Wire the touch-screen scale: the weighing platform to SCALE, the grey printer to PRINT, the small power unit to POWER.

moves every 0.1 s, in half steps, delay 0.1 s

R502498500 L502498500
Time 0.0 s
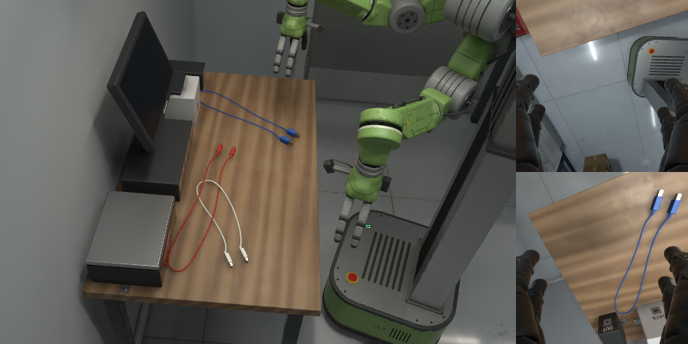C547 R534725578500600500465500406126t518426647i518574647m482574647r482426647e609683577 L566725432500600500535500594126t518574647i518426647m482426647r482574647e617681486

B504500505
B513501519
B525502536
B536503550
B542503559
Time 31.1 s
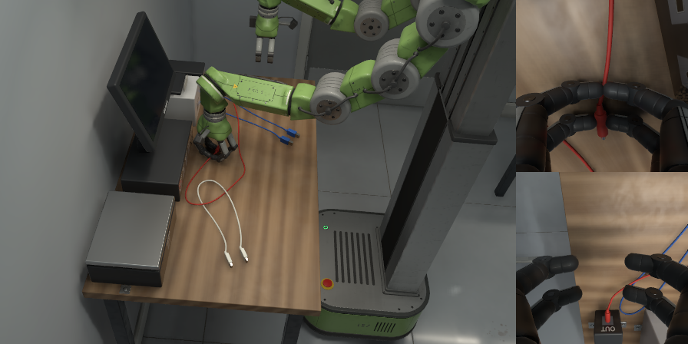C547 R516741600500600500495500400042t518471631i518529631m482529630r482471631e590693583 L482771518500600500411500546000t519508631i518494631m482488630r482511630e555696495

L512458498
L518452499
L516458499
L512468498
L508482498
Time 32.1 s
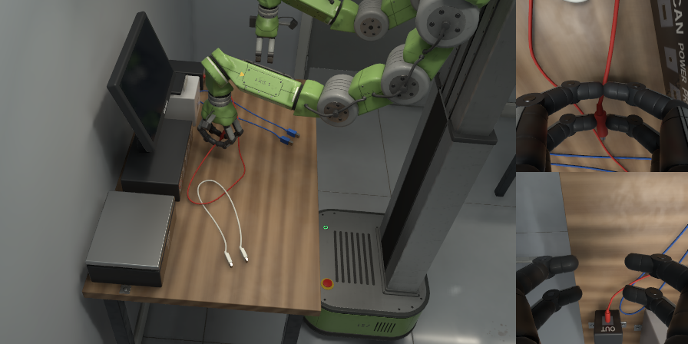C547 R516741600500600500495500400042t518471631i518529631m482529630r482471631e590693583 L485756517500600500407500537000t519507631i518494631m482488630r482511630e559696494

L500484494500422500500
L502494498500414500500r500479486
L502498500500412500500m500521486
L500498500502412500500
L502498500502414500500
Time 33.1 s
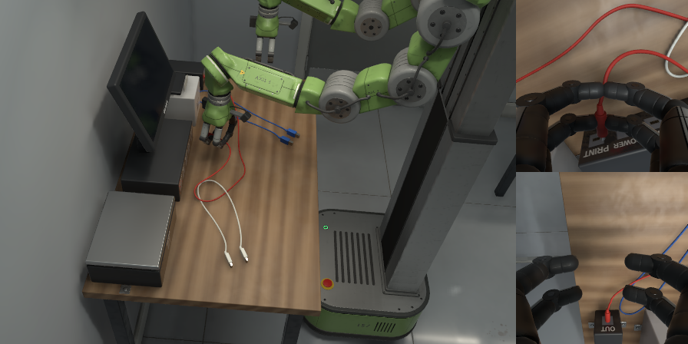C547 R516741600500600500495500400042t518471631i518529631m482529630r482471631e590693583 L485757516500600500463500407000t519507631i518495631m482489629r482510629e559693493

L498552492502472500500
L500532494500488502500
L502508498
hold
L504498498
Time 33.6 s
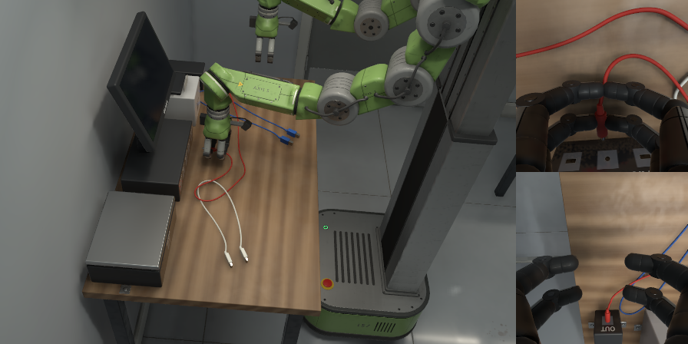C547 R516741600500600500495500400042t518471631i518529631m482529630r482471631e590693583 L484766515499600501483500401000t519507631i518495631m482489629r482510629e559694493

hold
hold
hold
L494500500
L486500499500498498500
L476498499500496498500
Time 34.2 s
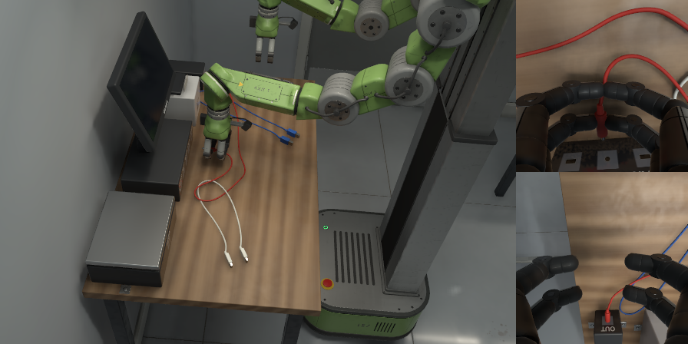C547 R516741600500600500495500400042t518471631i518529631m482529630r482471631e590693583 L484766515499600500483500401000t519507631i518495631m482489629r482510629e558694493

L470498499500496498500
L474500499
L478498499
L484498499
L488498500
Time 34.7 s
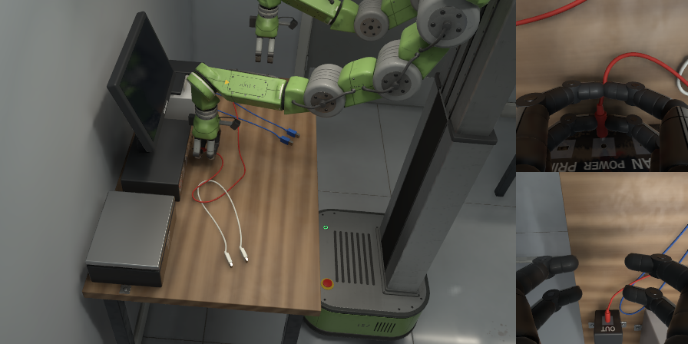C547 R516741600500600500495500400042t518471631i518529631m482529630r482471631e590693583 L477766515501600500485501401000t519507631i518495631m482489629r482510629e549689494

L490496500
L492496500
hold
hold
L492496500
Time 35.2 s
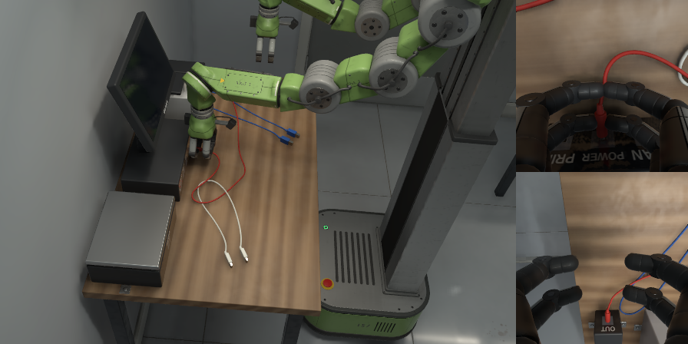C547 R516740600500600500495500400042t518471631i518529631m482529630r482471631e590693583 L474766515501600500485500401000t519507631i518495631m482489629r482510629e547688495

L486496499500498500500
L482494501
L480494501500500500500
L480492501500500500500
hold
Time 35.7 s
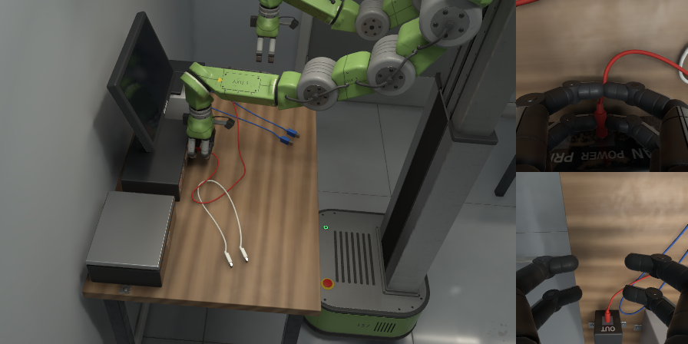C547 R516740600500600500495500400042t518471631i518529631m482529630r482471631e589693583 L473766515502600500485500401000t519507631i518495631m482489629r482510629e544686495

L492498500
L496498500
L498500500
L500500500
hold
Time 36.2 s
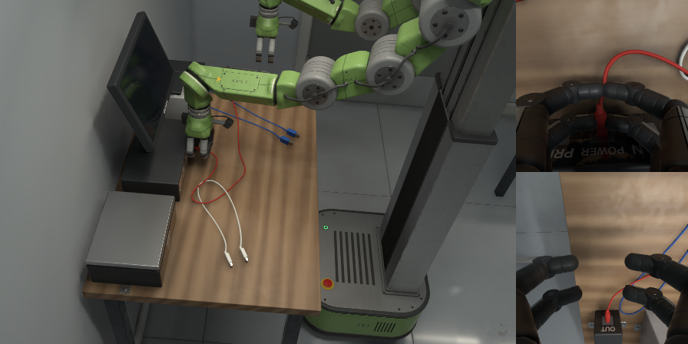C547 R516741600500600500495500400042t518471631i518529631m482529630r482471631e589693583 L473766515501600500486500401000t519507631i518495631m482489629r482510629e544686495

L500500500
hold
hold
L502500498
hold
hold
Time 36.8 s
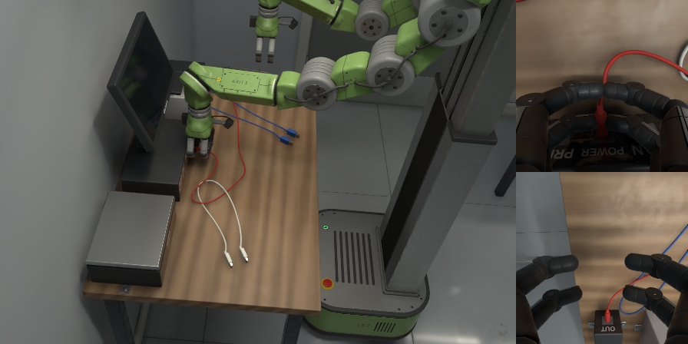C547 R516741600500600500495500400042t518471631i518529631m482529630r482471631e589693583 L473766515501600500486500401000t519507631i518495631m482489629r482510629e545686495

L500500500i500522483m500521487
Lt500493493i500512489m500513492r500488492
L498500500t500509499i500492498m500496499r500505499
Lt500521501i500478500m500484501r500517501
Lt500523503i500475501m500482502r500519502
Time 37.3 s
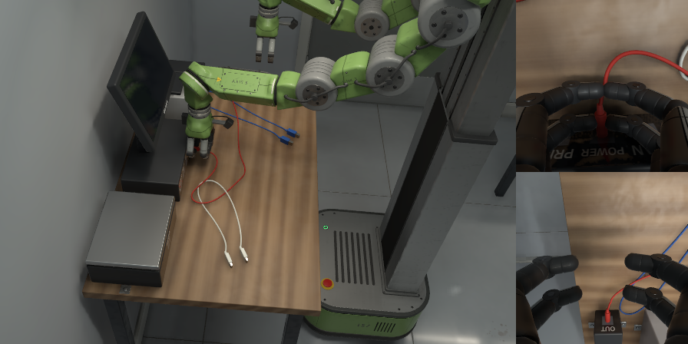C547 R516740600500600500495500400042t518471631i518529631m482529630r482471631e590693583 L473766515501600500486500401000t519508629i518494629m482488629r482511629e544686495

Lm500485502r500516502
Lt500505500i500492500m500493500r500510500
Li500498500m500498500r500506500
Lr500504500
L502496498t500499499i500501500
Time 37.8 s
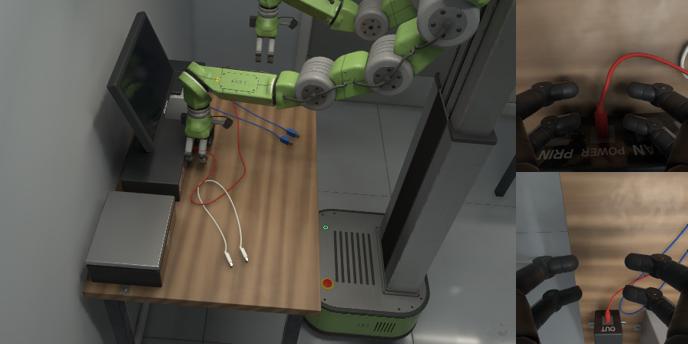C547 R516741600500600500495500400042t518471631i518529631m482529630r482471631e590693583 L472766515501600500486500401044t519530632i518470630m482470630r482531630e544686495

L504484498r500501500
L504470498r500498500
L506462500r500497500
L508460500r500496500
L514454499
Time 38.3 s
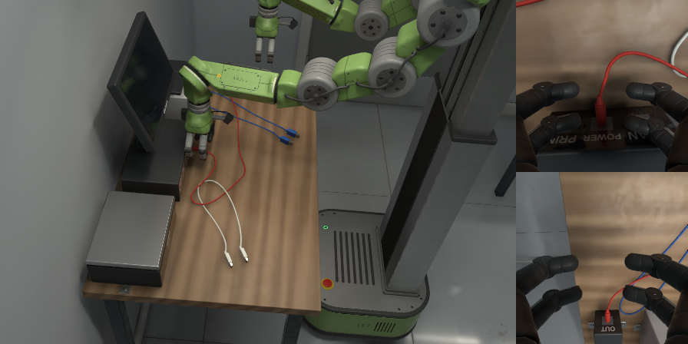C547 R516741600500600500495500400042t518471631i518529631m482529630r482471631e590693583 L473761515501600500486500401042t519529631i518471630m482470630r482532631e546686495

L518454497
L514472499
hold
hold
hold
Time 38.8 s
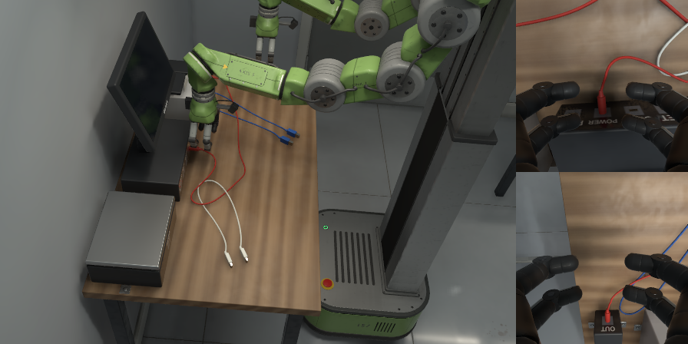C547 R516741600500600500495500400042t518471631i518529631m482529630r482471631e590693583 L476753515501600500486500401042t519529631i518471630m482470630r482529631e549686494

hold
hold
Rt500495506i500505506m500505506r500495506
Rt500483513i500519514m500519514r500481514
Rt500467516i500534516m500535516r500466516
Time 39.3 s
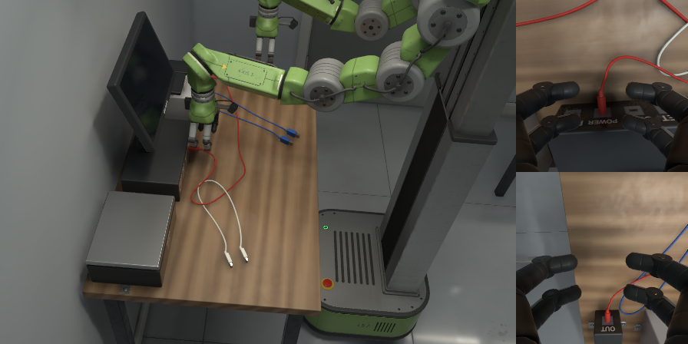C547 R516741600500600500495500400045t518470632i518530632m482530632r482470632e590693583 L475753515502600500486500401042t519529631i518471630m482470630r482529631e549686494

Rt500467510i500537509m500537509r500463509
Rt500476502
Rt501487498i500511499m500511499r500488499
hold
Ri500501500r500499500
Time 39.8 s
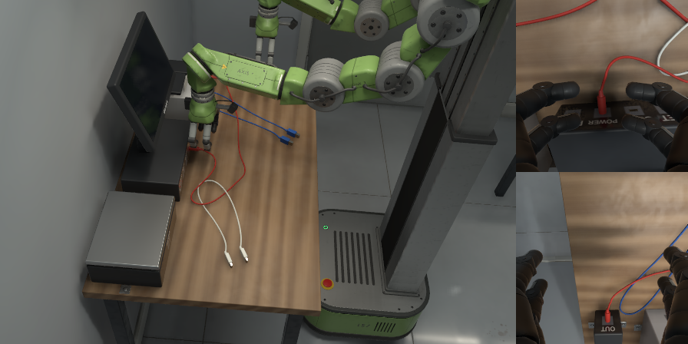C547 R516741600500600500495500400126t518428647i518573647m482573646r482426647e590693583 L475753515502600500486500401042t519529631i518471630m482470630r482529631e549686494

Rt500499500
Lt500505506i500495506m500495506r500505506
Lt500516513i500481514m500481514r500519514
Lt500533516i500465516m500466516r500535516
Lt499533510i500463509m500463509r500537509
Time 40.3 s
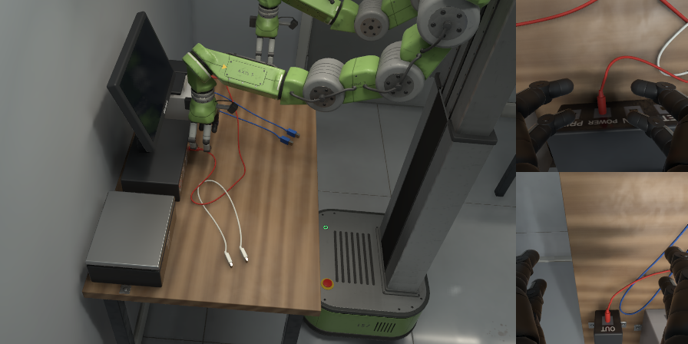C547 R516741600500600500495500400126t519426646i518574647m482574646r482426647e590693583 L475753515502600500486500401066t519540641i518459641m482458641r482542641e549686494

Lt499524502
Lt500514498i500489499r500511499
Lt500507499
hold
Rt500504500i500497500m500496500r500503500 L504498496500498500500t500495500i500504500m500503500r500497500
Rt500509500i500491500m500491500r500509500 L509498482500488500500t500487500i500509500m500509500r500491500
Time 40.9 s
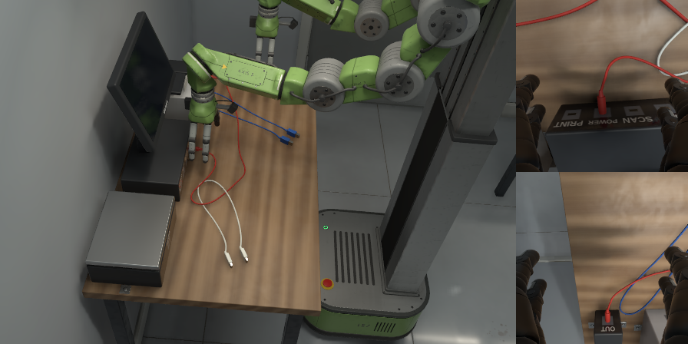C547 R516741600500600500495500400126t519426646i518574647m482574646r482426647e590693583 L475753515502600500486500401126t518574647i518426646m482426646r482574646e549686494

Rt500512500i500488500m500488500r500512500 L515498469500478502500t500488500i500512500m500512500r500488500
Rt500510500i500489500m500488500r500511500 L520500455500468502500t500491500i500512500m500512500r500488500
Rt500507500i500489500m500488500r500511500 L524500443500462500500t500494500i500512500m500511500r500488500
Rt500505500i500489500m500488500r500511500 L528500435498456502500t500495500i500512500m500512500r500488500
Rt500505500i500489500m500488500r500511500 L529500427498450502500t500495500i500512500m500512500r500488500
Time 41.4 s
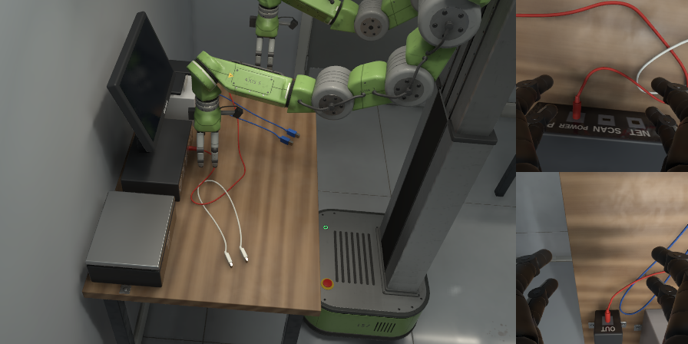C547 R516741600500600500495500400102t519441647i518559647m482558647r482441647e590693583 L479753505501600500509500400100t518559647i518443647m482442647r482558647e555689490

Rt500506500i500489500m500488500r500511500 L531500423500448502500t500494500i500512500m500512500r500488500
Rt500507500i500489500m500488500r500511500 L531502425500448502500t500493500i500512500m500512500r500488500
Rt500508500i500489500m500488500r500511500 L531502425498448502500t500492500i500512500m500512500r500488500
Rt500509500i500488500m500488500r500511500 L531500425498448502500t500491500i500512500m500512500r500488500
Rt500509500i500488500m500490500r500512500 L531500425500448502500t500491500i500510500m500511500r500489500
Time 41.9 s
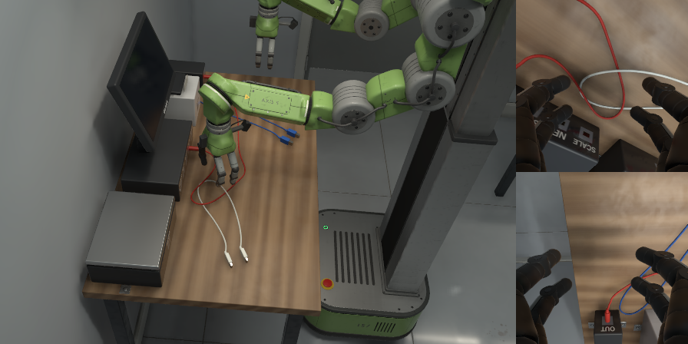C547 R516741600500600500495500400075t519451647i518542647m482539647r482458647e590693583 L487753484499600499555500417072t518549647i518461647m482460647r482540647e565692482

Rt500509500i500495500m500495500r500506500 L531502425500448502500t500491500i500505500m500505500r500495500
Rt500510500i500495500m500496500r500506500 L531502425500448502500t500489500i500504500m500504500r500496500e523508483
Rt500512500i500496500 L533502425500448502500t500496500i500502500e521508483
Rt500505499i500489498m500489498r500511498 L531500425500448502500t500494498i500512497m500513497r500488497e519504485
Rt500501500i500498500m500499500r500502500 L531498425500448502500t500497500i500501500m500501500r500499500e517502485
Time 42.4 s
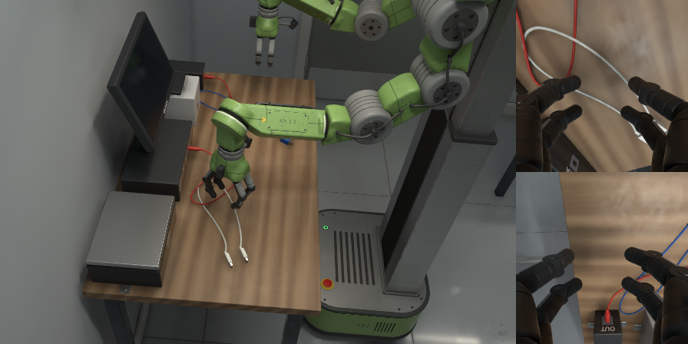C547 R516741600500600500495500400049t519466647i518531647m482530647r482469647e589693583 L495754463497600499589503454048t518534647i518470647m482470647r482530647e573694477

Rt500502500i500498500m500499500r500502500 L533500425500448502500t500495499i500504499m500504499r500496499
Ri500503501m500504501r500497501 L531500425500448502500t500497500i500495501m500495501r500505501
Ri500502500r500498500 L531500425500448502500
L531502427500448502500
L528500435500454502500
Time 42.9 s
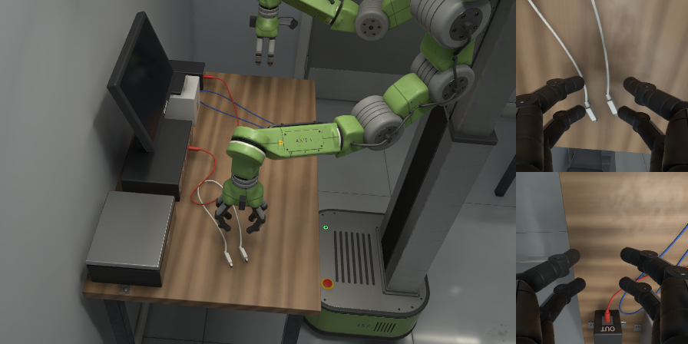C547 R516741600500600500495500400041t519471647i518528647m482528647r482472647e589693583 L503754442495600499600505503040t518529646i518473646m482473646r482527646e577694472

Rm500501500 L524498443500460502500
L520500453500466502500
L515500463500474502500
L511500480500486502500
hold
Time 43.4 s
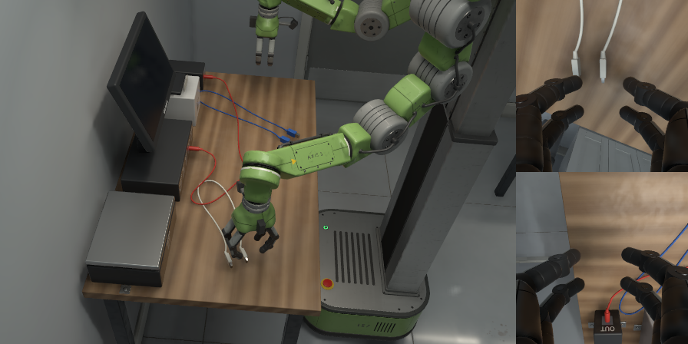C547 R516741600500600500495500400042t519471647i518529647m482529647r482471647e589693583 L508754427494600498592506539042t518529646i518471646m482472646r482529646e578693468

hold
hold
L502498500
L502498500
hold
R502500502
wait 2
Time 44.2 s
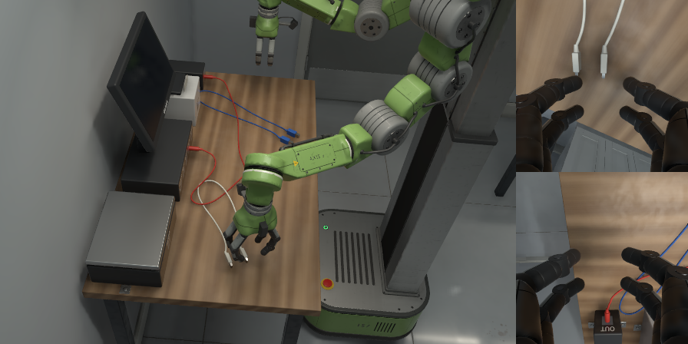C547 R516741600500600500495500400042t519471647i518529647m482529647r482471647e589693583 L509754426494600498591507540042t518529646i518471646m482472646r482529646e578693468

hold
L500508500t500496500i500505500m500505500r500495500
L500520500t500490500i500511500m500510500r500489500
L500528502t500498500i500505499m500505499r500495499
L500530502498500500500t500489497i500516495m500517495r500484495
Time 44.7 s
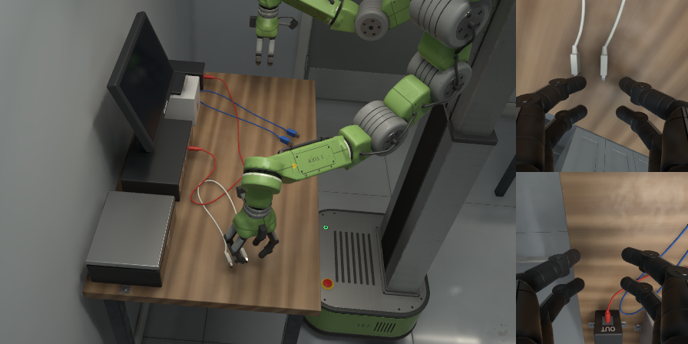C547 R516741600500600500495500400042t519471647i518529647m482529647r482471647e589693583 L509757426494600498591506540029t518523646i518478646m482477646r482522646e578694468

L500530502t500498500i500503500m500503500r500497500
L500528502t500498501
L502522500t500501501i500498501m500499501r500502501
L502518500t500490497i500514495m500514495r500486495
L502512500t500499501i500499501m500499501r500501501
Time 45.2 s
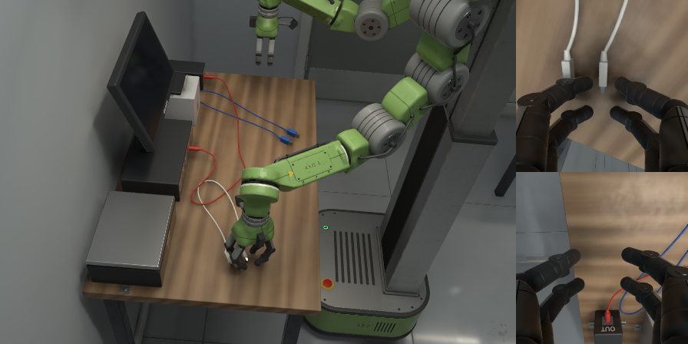C547 R516741600500600500495500400042t519471647i518529647m482529647r482471647e589693583 L508765426494600497591506540020t518519646i518483645m482484645r482517645e578696468

L502506500t500497499i500504499m500504499r500496499
L502502500t500504502i500492503m500492503r500508503
hold
hold
hold
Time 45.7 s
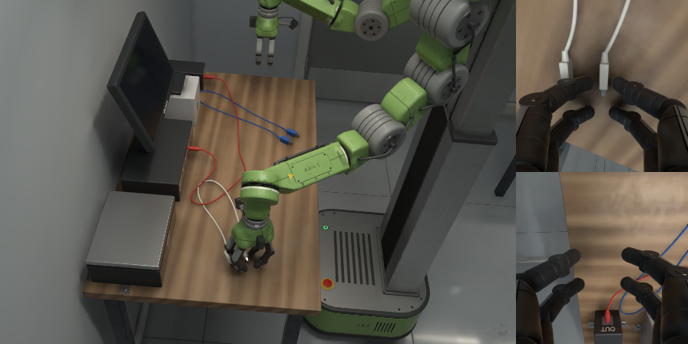C547 R516741600500600500495500400042t519471647i518529647m482529647r482471647e589693583 L508767426494600497591507540018t518517646i518483646m482484646r482517646e578696468

hold
hold
L502498502
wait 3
L502502500t500495500i500504500m500505500r500495500
hold
L504502500t500495500i500505500m500505500r500495500
Lt500495500i500505500m500505500r500495500
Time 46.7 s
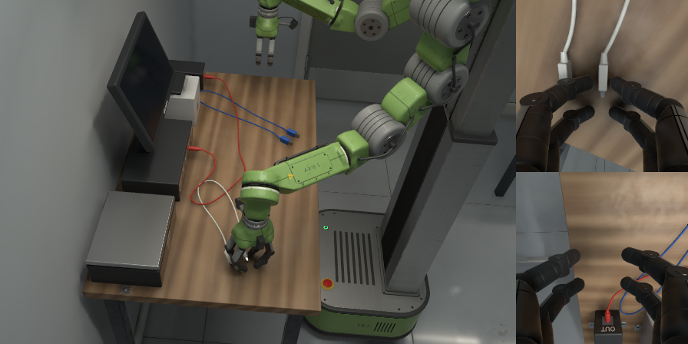C547 R516741600500600500495500400042t519471647i518529647m482529647r482471647e589693583 L508767426494600497591507540014t518514647i518484646m482485647r482515647e578696468

L502498500t500495500i500505500m500505500r500495500
Lt500495500i500505500m500505500r500495500
Lt500500499i500500499m500505500r500495500
Lt500501499i500500499m500505500r500495500
Lt500495498i500507498m500504498r500496498
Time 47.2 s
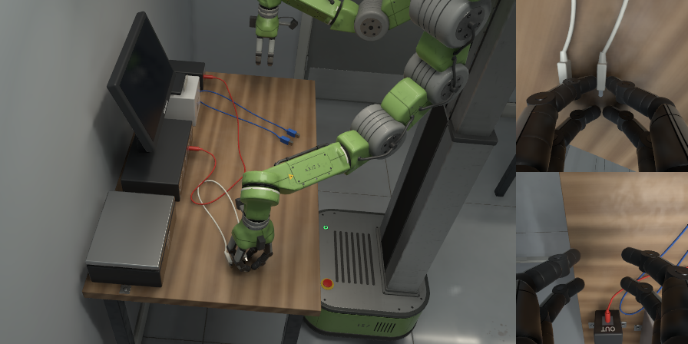C547 R516741600500600500495500400042t519471647i518529647m482529647r482471647e589693583 L508767426494600497591507540006t518510647i518488647m482492647r482508647e578696468

Lt500489496i500514495m500510494r500490494
L502494500t500484494i500520491m500517490r500483490
L502488500t500485493i500521490m500517490r500483490
L502480502m500517491r500483491
L502472502i500522490
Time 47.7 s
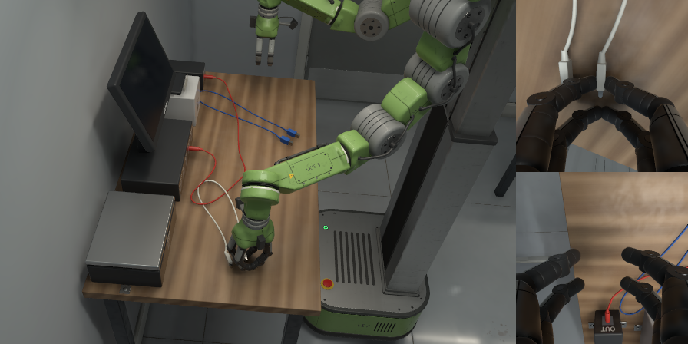C547 R516741600500600500495500400042t519471647i518529647m482529647r482471647e589693583 L508766426494600497591507540003t518508646i518489647m482495645r482506645e578696468

L500460500
L502452500
L502454500
L502466502
L502482502
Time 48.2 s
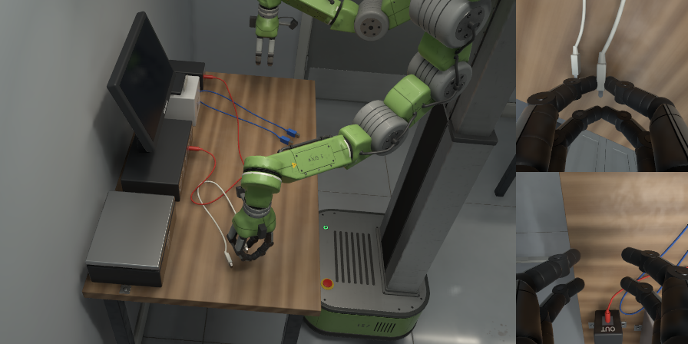C547 R516741600500600500495500400042t519471647i518529647m482529647r482471647e589693583 L508756426494600497591507540003t518508646i518489647m482495645r482505645e578694469

L500494500
hold
L502498500
hold
hold
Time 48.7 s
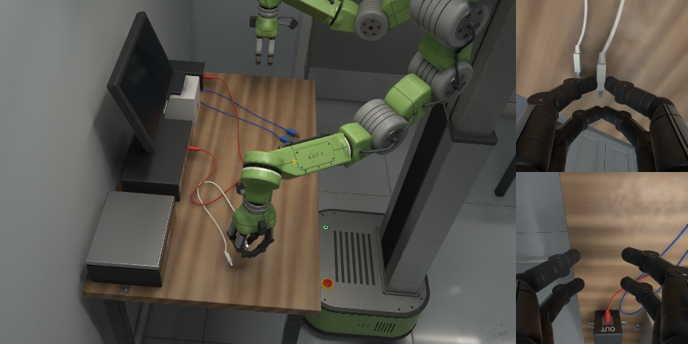C547 R516741600500600500495500400042t519471647i518529647m482529647r482471647e589693583 L508754426494600497591507540003t518508646i518489647m482495645r482505645e578693468

L485496519498506502500
L468492543494514504500
L458488567486528509500
L457488579480544513500
L473490569472556513500
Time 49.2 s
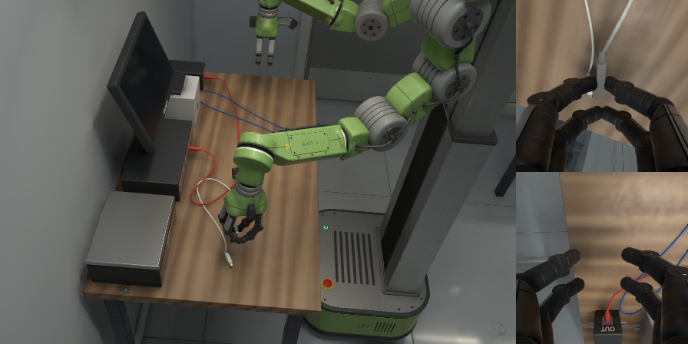C547 R516741600500600500495500400042t519471647i518529647m482529647r482471647e589693583 L501752437488599490596514524003t518508646i518489647m482495645r482505645e579694472

R504494498e498498500 L494492552466562513500e557530534
R505476484500502502500 L502494544462562513500
R505456466 L505494540460562511500
R504432444502506502500 L505494538456560506500
R505420424502510502500 L503496540452556502500
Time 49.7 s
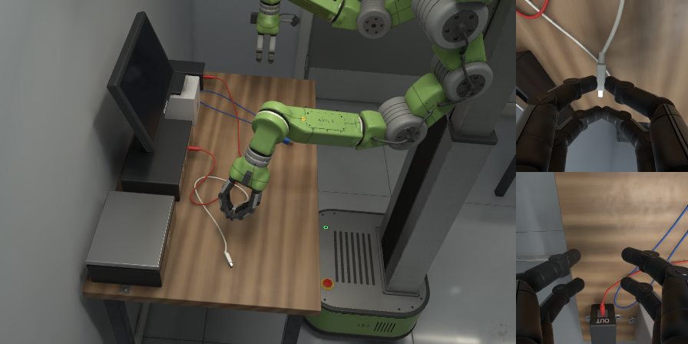C547 R516734595499600501493501400042t519471647i518529647m482529647r482471647e590691582 L498750450466589470590520461003t518508646i518489647m482495645r482505645e594700480

R504434402502516502500 L503496540450554500500
R504458386502520502500 L503496540448552498500
R506474380504524504500 L503496540446550496500
R506480378504526506500 L503496540444548494500
R508484376502524506500e485490475 L505498540440544492500e514502493
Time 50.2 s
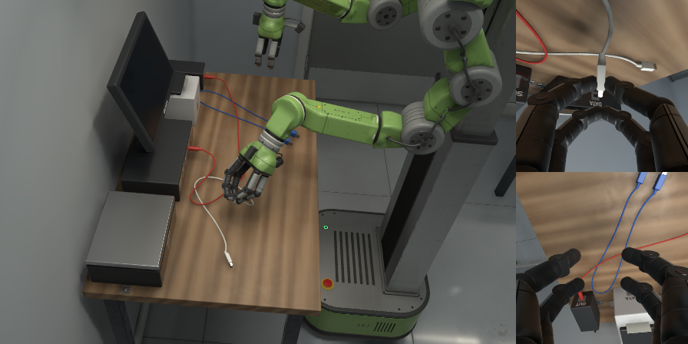C547 R517720566496600506475505403042t519471647i518529647m482529647r482471647e592681578 L498748461448570451558487420003t518508646i518489647m482495645r482505645e606702480

R509484374502524506500 L503496540438540490500
R506484376502526508500e473488461 L501496538438536488500e502500494
R506484376502526508500e470484455 L501496538436532486500
R507484374500524508500e468478447 L501496540433530484500
R507482374500524508500e468472439 L503498540433526484500
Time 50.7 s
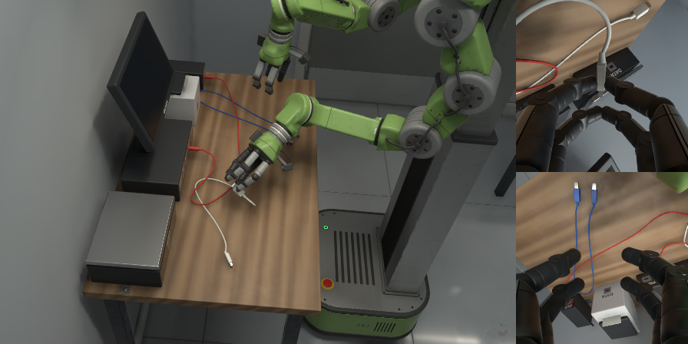C547 R518716532491599511453506412042t519471647i518529647m482529647r482471647e586677568 L498746472434543438524434429003t518508646i518489647m482495645r482505645e607703477

R508482376500526508500e468470431 L503498540433520484500
R508484376500526510500e471464425 L506494542433516482500
R506486376500524510500e473462419 L524492559435512482500
R506490376500522510500e473466415 L539490571443508484500
R508512384500518508500 L544490566460504489500
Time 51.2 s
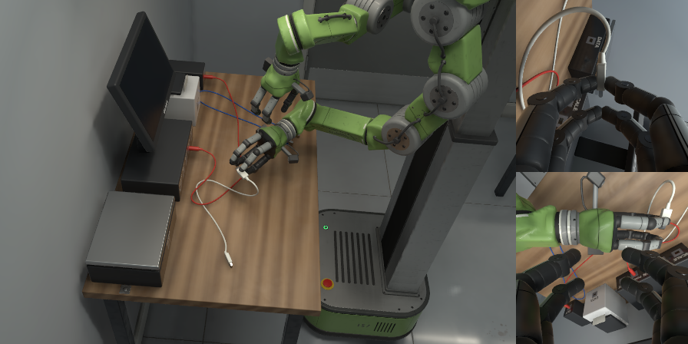C547 R519712498486598517433503426042t519471647i518529647m482529647r482471647e577667548 L501744486428512432501402482003t518508646i518489647m482495645r482505645e599705481

R506536396498514508500 L538492549478502493500
R500556434498508506500 L523496527
R495568474
R492568498496500502500
R492560508
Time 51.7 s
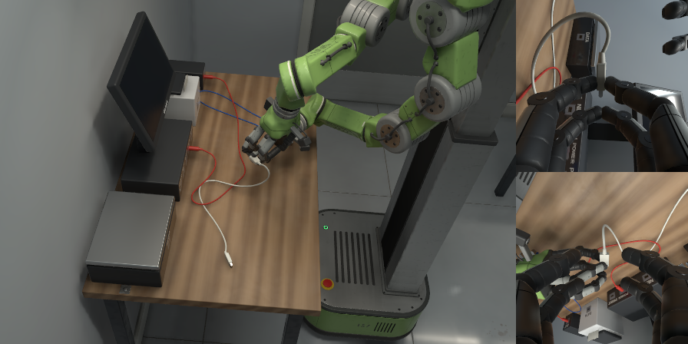C547 R518725480484597519426502433042t519471647i518529647m482529647r482471647e571666532 L507743494427505432497400497003t518508646i518489647m482495645r482505645e597706483

R494548512
R496534508
R500518504 L504498500
hold
hold
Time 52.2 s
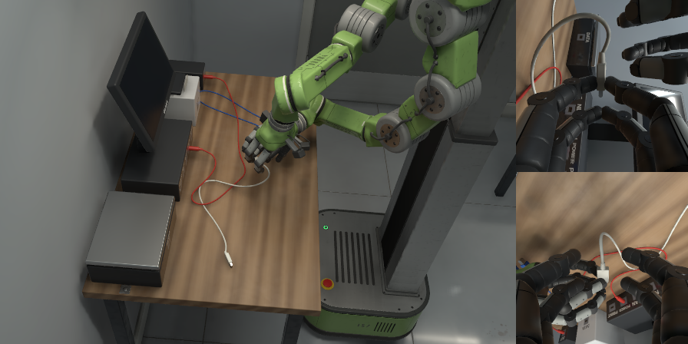C547 R517735481484597518426500432042t519471647i518529647m482529647r482471647e571671533 L507743494427505432497400496003t518508646i518489647m482495645r482505645e597706483

hold
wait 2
R500498502 L502500502
hold
R502498502
hold
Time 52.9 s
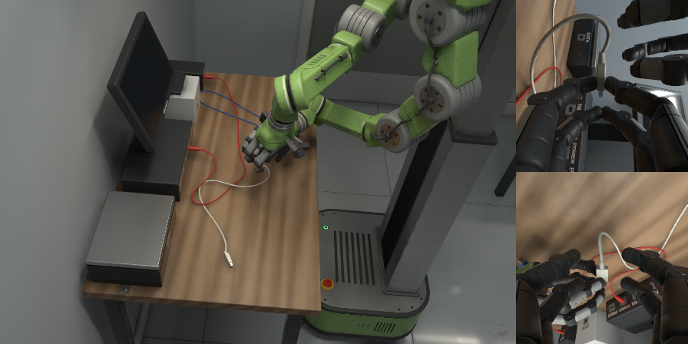C547 R516735481484597518426500432042t519471647i518529647m482529647r482471647e571671533 L507743494427505432497400496003t518508646i518489647m482495645r482505645e597706483

hold
R498510508500502498500t500505500i500495500m500495500r500505500
R494522512502504498500
R492526512502502498500t500505500i500495500m500495500r500505500 L500498502
R494522508500502498500t500505500i500495500m500495500r500505500
R498520506500502498500t500505500i500495500m500495500r500505500
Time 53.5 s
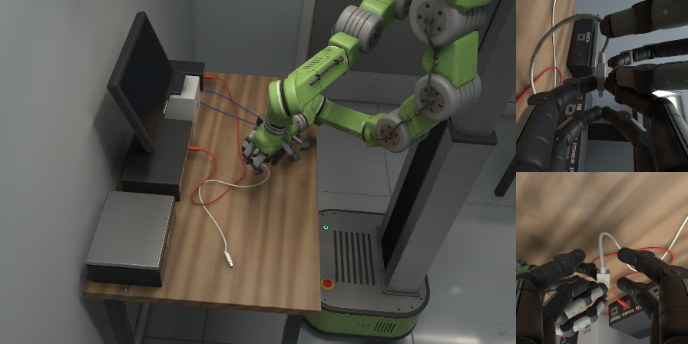C547 R515740483486597519425502434031t519476647i518524647m482524647r482476647e570672533 L507743494427505432497400496003t518508646i518489647m482495645r482505645e597706483

R502518504t500505500i500495500m500495500r500505500
R502510502t500505500i500495500m500495500r500505500
Rt500505500i500495500m500495500r500505500
Rt500505500i500495500m500495500r500505500
Rt500505500i500495500m500495500r500505500
